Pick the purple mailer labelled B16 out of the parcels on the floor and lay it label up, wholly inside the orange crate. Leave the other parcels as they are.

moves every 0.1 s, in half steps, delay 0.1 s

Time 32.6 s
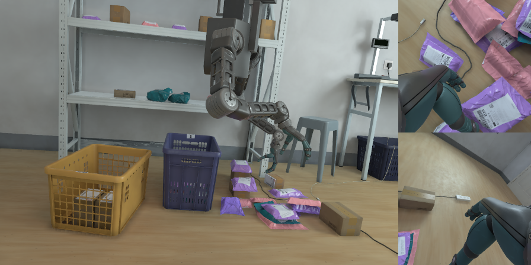C511 R621582593501600500592499462096t515488623i521606624m504606625r487607622e526527544 L616639720425566506435424505078t515499624i521407625m504407625r487406622e565539737

L478578473500496508500
L475584472499498511500
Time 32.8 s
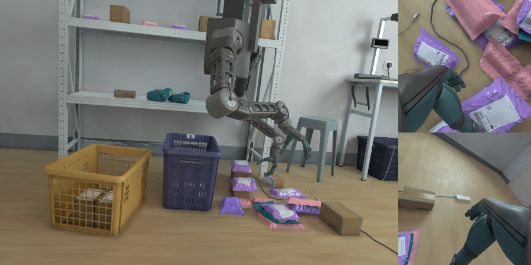C511 R621582593501600500592499462096t515488623i521606624m504606625r487607622e526528544 L614647718423563505437422504078t515499624i521407625m504407625r487406622e569541733

L474582474501498510500
L465572479500498506500
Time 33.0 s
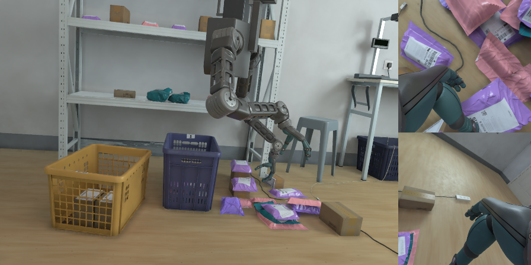C511 R620582592501600500592499462096t515488623i521606624m504606625r487607622e526528544 L611655715420559504441420504078t515499624i521407625m504407625r487406622e576542727

L450560487501498504500t500494500i500506500m500505500r500505500
L441536497501500502500
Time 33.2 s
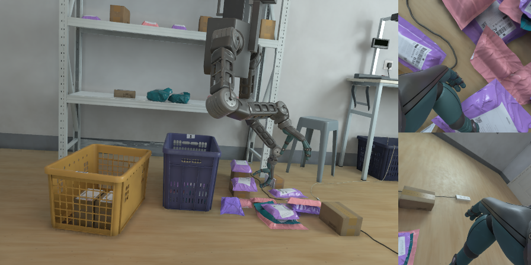C511 R621582592501600500592499462096t515488623i521606624m504606625r487607622e526527544 L607662712418558503442418503077t515499624i521407625m504407625r487406622e579543723

L442514500t500494500i500506500m500505500
L455504503t500494500i500506500m500505500r500505500
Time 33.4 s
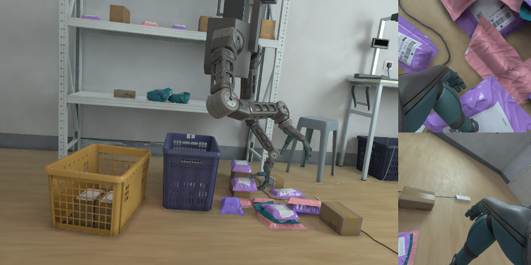C511 R621582592501600500592499462096t515488623i521606624m504606625r487607622e526527544 L601665712418557503443418503068t515495624i521412625m504411625r488410622e576543723

L471500502t500495500i500506500m500505500r500505500
R502500499 Lt500495500i500506500m500505500r500505500
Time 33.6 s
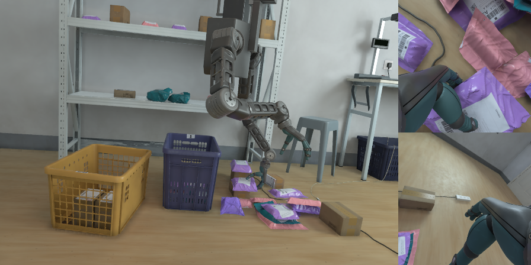C511 R620583593501600500592499462096t515488623i521606624m504606625r487607622e526527544 L596666713418557504443418503062t515492624i521415625m504414625r488413622e573543724

L500496500t500495500i500505500m500505500r500505500
L502494501i500505500m500505500r500505500
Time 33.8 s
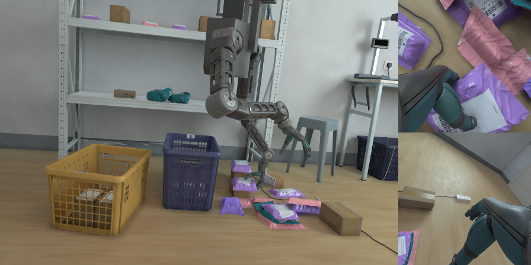C511 R620583592501600500592499462096t515488623i521606624m504606625r487607622e526527544 L596665712418557503443418503056t515489624i521419625m504417625r488416622e572543724

L499494502t500496500i500505500m500505500r500505500
L498496501t500496500i500505500m500505500r500505500e500498513
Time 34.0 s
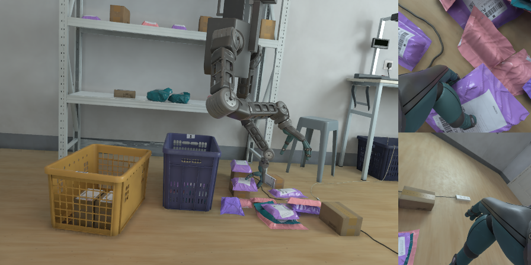C511 R621582592501600500592499462096t515488623i521606624m504606625r487607622e526527544 L596665713418557503443418503051t515486624i521421625m504420625r488419622e572543725

L500496500t500496500i500505500m500505500r500505500e503496516
L502494499t500496500i500505500m500505500r500505500
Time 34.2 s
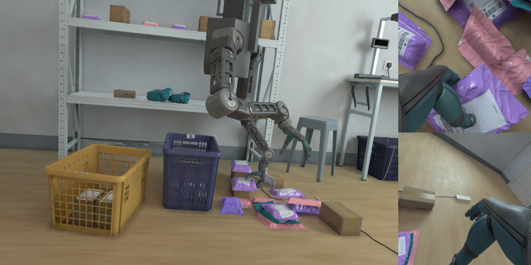C511 R620583592501600500592499462096t515488623i521606624m504606625r487607622e526528544 L596664713418557504443418503045t515484624i521424625m504423625r488422622e572543727

L500494500t500496500i500504500m500505500r500505500
L498496501t500496500i500504500m500505500r500505500
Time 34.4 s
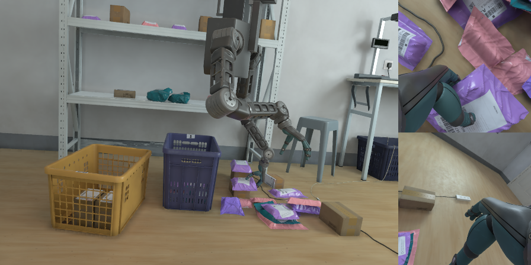C511 R621582592501600500592499462096t515488623i521606624m504606625r487607622e526527544 L596664713418557504443418503040t515482624i521427625m504426625r488425622e571542727

L498496501t500496500i500504500m500505500r500505500
L500496500t500496500i500504500m500505500r500505500
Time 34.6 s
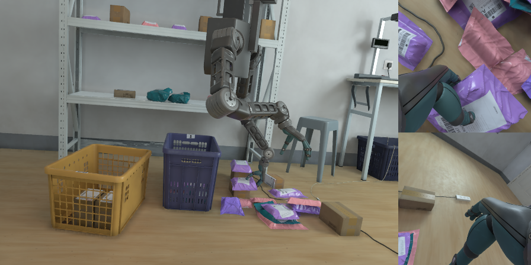C511 R621583592501600500592499462096t515488623i521606624m504606625r487607622e526527544 L596663713418557504443418503035t516480624i521429625m504429625r488428622e571542727

L500496500t499496500i500504500m500505500r500506500
L500494500t499496500i500504500m500505500r500506500
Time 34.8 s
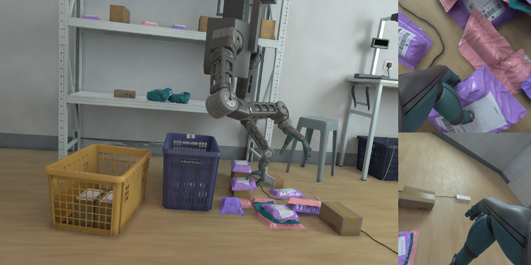C511 R620583592501600500592499462096t515488623i521606624m504606625r487607622e526527544 L596663713418557504443418503030t516477624i521432625m504432625r488431622e571542728

L500494500t500496500i500504500m500505500r500506500
L500496500t500495500i500505500m500505500r500506500
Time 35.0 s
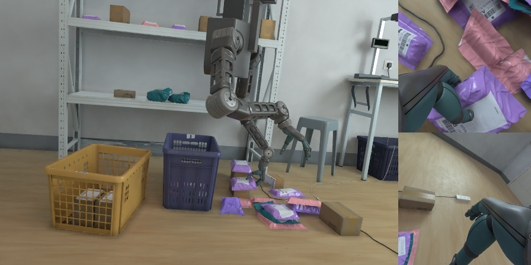C511 R621583592501600500592499462096t515488623i521606624m504606625r487607622e526527544 L596662713418557504443418503026t515476624i521434625m504435625r488434622e570542728

L500496500t500495500i500505500m500505500r500506499
L500494500t500495500i500505500m500506500r500507499
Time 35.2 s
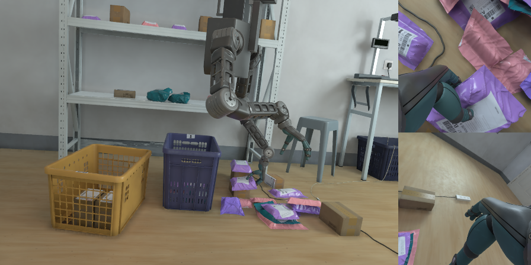C511 R620583592501600500592499462096t515488623i521606624m504606625r487607622e526527544 L596662713418557504443418503022t515474625i521436626m504438626r487437622e570542728

Lt500494500i500506500m500506500r500507499
L500496500t500493499i500506499m500506499
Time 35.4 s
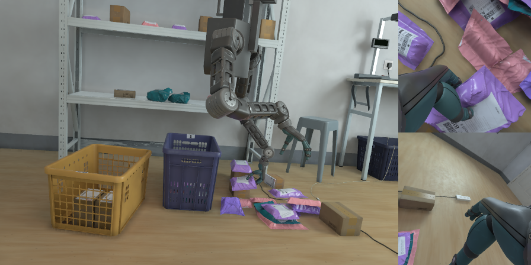C511 R621583592501600500592499462096t515488623i521606624m504606625r487607622e526527544 L596661713418557503443418503020t515473625i521438626m504441626r487440622e569542729

L500494500t500497499i500507499m500507499r500506500
L500494500i500507499m500507499r500506500
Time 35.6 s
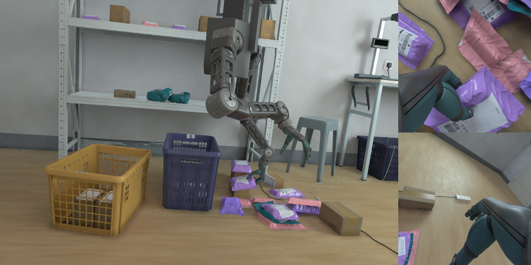C511 R621583592501600500592499462096t515488623i521606624m504606625r487607622e526527544 L596661713418557503443418503017t515473625i521440626m504443626r487442622e569542729

L500494500m500507499r500506499
Li500507499m500507499r501507499
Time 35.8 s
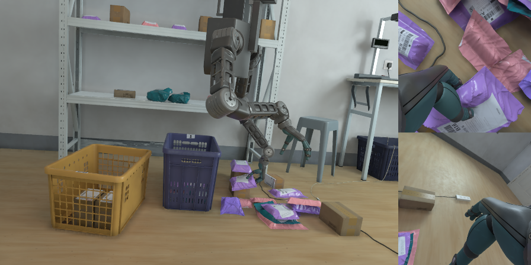C511 R621583592501600500592499462096t515488623i521606624m504606625r487607622e526527544 L596660713418557503443418503017t515476625i521443626m504446626r487445623e568542729

Li500507499m500507499r501507499
Li500507499
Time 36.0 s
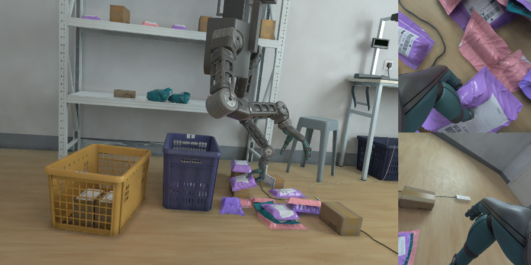C511 R620583592501600500592499462096t515488623i521606624m504606625r487607622e526527544 L596660713418557503443418503016t515477625i521445626m504448627r487448622e568542730

Li500507499
Li499507498
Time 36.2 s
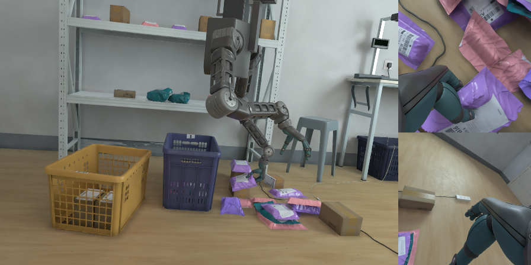C511 R621583592501600500592499462096t515488623i521606624m504606625r487607622e526527544 L596660713418557503443418503015t515478625i522446626m504450627r487450622e568542730

L500498500t501483497i499507497m501505497
L500494500t502467490i498515493m501510494
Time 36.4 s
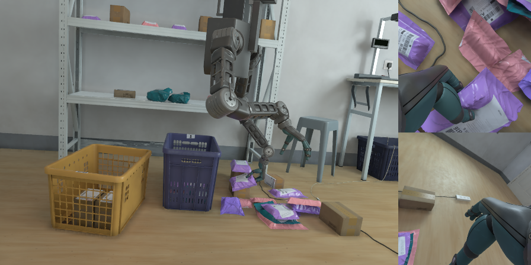C511 R621583592501600500592499462096t515488623i521606624m504606625r487607622e526527544 L596660713418557503443418503014t515479625i521449626m504451627r487451622e568542730

L500490500500498500500t504455481i498521489m501513492
L501486502t504456480i497522489m501513493
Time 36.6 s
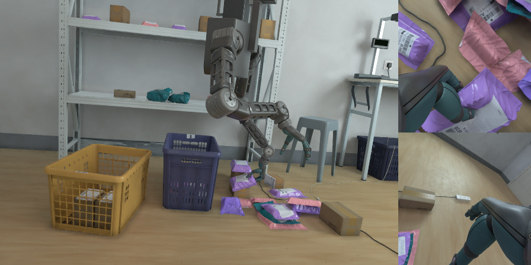C511 R621583592501600500592499462096t515488623i521606624m504606625r487607622e526527544 L596659713418557503443418503005t516471625i522451625m504453625r487451622e567541730

L501484502t504461481
L500480500i498523488
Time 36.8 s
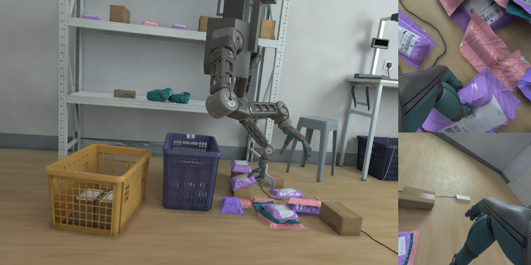C511 R620583592501600500592499462096t515488623i521606624m504606625r487607622e526527544 L596658713418557503443418502001t516468624i521450625m505453625r487450622e566541731

L500476500t504461481i497524488
L500472500t504460480
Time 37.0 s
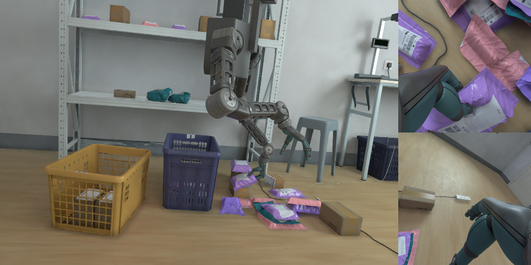C511 R621583592501600500592499462096t515488623i521606624m504606625r487607622e526527544 L596655713418557503443418502001t516468624i521450625m505453626r487450623e564540733

L500466500500502500500i497524487
L499452498498508501500i497525487
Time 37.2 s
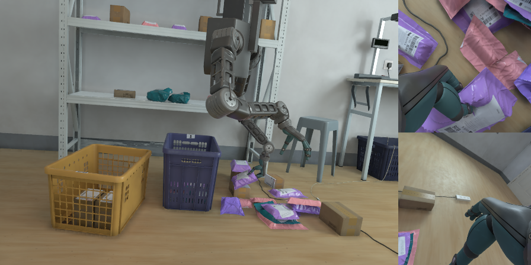C511 R621583592501600500592499462096t515488623i521606624m504606625r487607622e526527544 L596652712418558503442418503001t516468624i521450625m505453626r487450623e562539734

L499436496498514501500
L495418491496518499500
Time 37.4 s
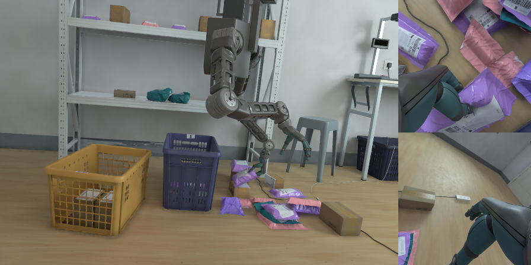C511 R620583592501600500592499462096t515488623i521606624m504606625r487607622e526527544 L596647712419558505442418505001t516468624i521450625m505453626r487450623e558538737

L491404484496520499500
L487396479494524500500
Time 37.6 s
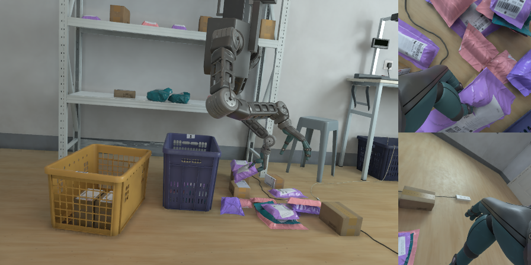C511 R621583592501600500592499462096t515488623i521606624m504606625r487607622e526527544 L596638711420559510442419510001t516468624i521450625m505453625r487450623e554535742

L484394473494526500500
L483394470494526500500
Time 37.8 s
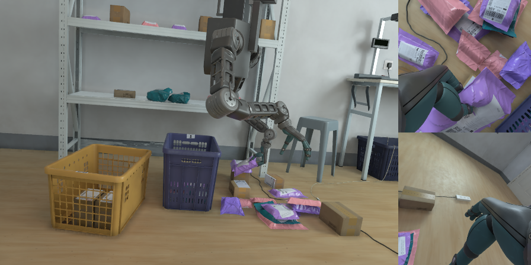C511 R620583592501600500592499462096t515488623i521606624m504606625r487607622e526527544 L594627709421559516443420517001t516468624i521450625m505453625r487450623e551532746

L481396464494526500500
L480400460494526500500
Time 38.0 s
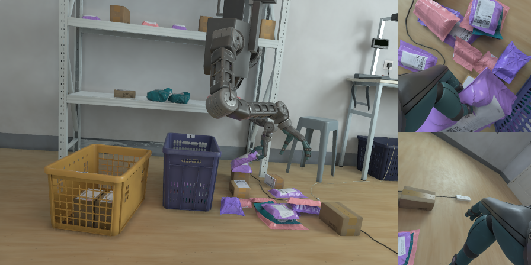C511 R620583592501600500592499462096t515488623i521606624m504606625r487607622e526527544 L592616706424561522444421524001t516468624i521450625m505453625r487450623e548529749

L476402455494528500500
L473404452494528500500
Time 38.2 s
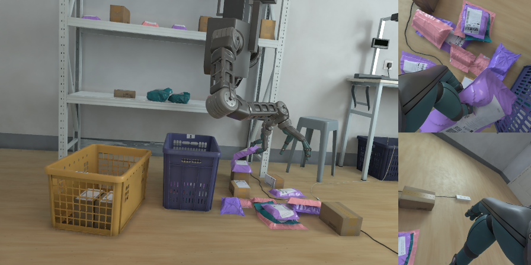C511 R621583592501600500592499462096t515488623i521606624m504606625r487607622e526527544 L590606702426562528446422531001t516468624i521450625m505453625r487450623e547527752

L470406448494526500500
L468408447494526500500
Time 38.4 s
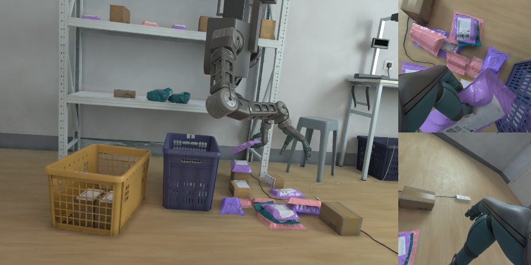C511 R621583592501600500592499462096t515488623i521606624m504606625r487607622e526527544 L587596697430563534449423539001t516468624i521450625m505454625r487450623e547526753

L468410447494524500500
L471418450494522500500
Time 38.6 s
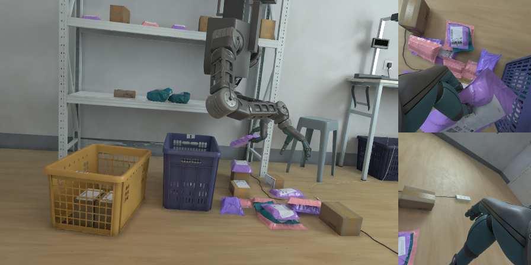C511 R621583592501600500592499462096t515488623i521606624m504606625r487607622e526527544 L584586692434564539453424545001t516468624i521450625m505454625r487450623e548526753

L476428455494522500500
L481442464496520499500
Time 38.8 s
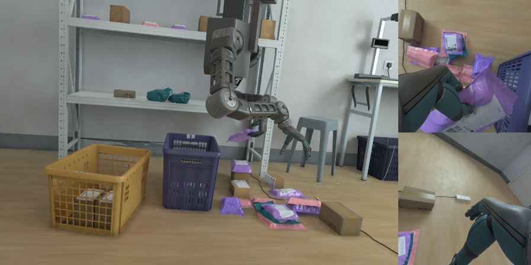C511 R620583592501600500592499462096t515488623i521606624m504606625r487607622e526527544 L581578687438566542456426550001t516468624i521450625m505454625r487450623e549528752

L484454473496518501500
L489472484498512501500
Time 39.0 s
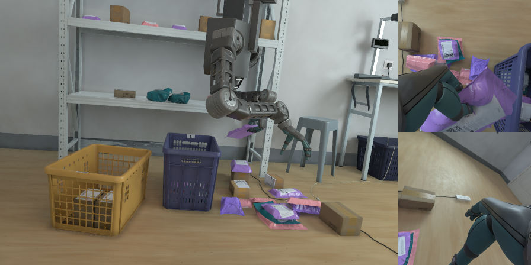C511 R621583592501600500592499462096t515488623i521606624m504606625r487607622e526527544 L579572684441567546459427555001t516468624i521450625m505454625r487450623e551529750

hold
hold
